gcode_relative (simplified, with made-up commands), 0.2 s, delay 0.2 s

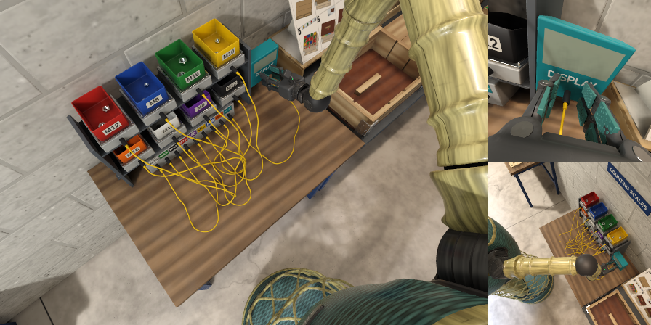R 750 -541 145, 93 -9 -35, -10 -100 0, 40. Camera 306 33 984, 29 -28 -92, -72 -70 -2

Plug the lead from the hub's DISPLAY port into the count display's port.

G91 G1 X-4.2 Y1.6 Z5.4 A0.1 B0.1 C0.5 S39.7
